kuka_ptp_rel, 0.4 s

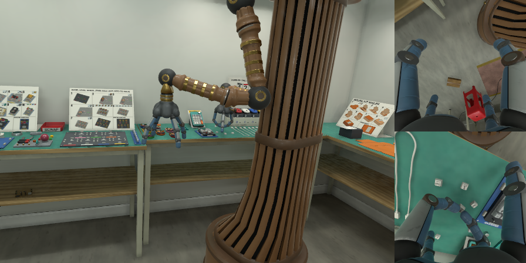R joints 25 1 -34 94 1 -94 -37, 543 -173 822, 0 0 -100, 69 72 0, 9, tips 0 -14 163, 131 0 170, 0 14 164, -126 0 172. L joints 11 -25 41 124 17 -104 45, 199 538 915, 0 0 -100, 0 -100 0, 195, tips 0 110 179, 110 0 179, 0 -110 179, -110 0 179. Torso joints 580. Base. Camera -855 1211 1276, 75 -62 -25, -62 -78 7

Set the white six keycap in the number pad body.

R: PTP_REL {A1 -6.78, A2 3.17, A3 -5.12, A4 -1.38, A5 2.22, A6 -1.23, A7 -6.36}
R: GRIP(0.0)
R: SET_index({index_x -1.5, index_y 0.0, index_z 0.4})
